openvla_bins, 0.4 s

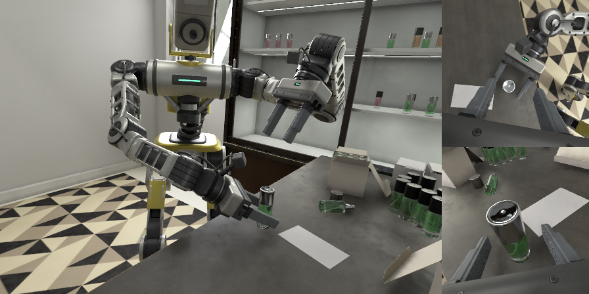R 103 150 607, 84 46 29, 17 28 -94, 75. L 124 -30 568, -50 86 -2, -49 -27 83, 56. Camera 1088, 6 -96 -27

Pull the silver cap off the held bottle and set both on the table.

130 132 129 128 128 128 174 128 128 128 128 128 128 129
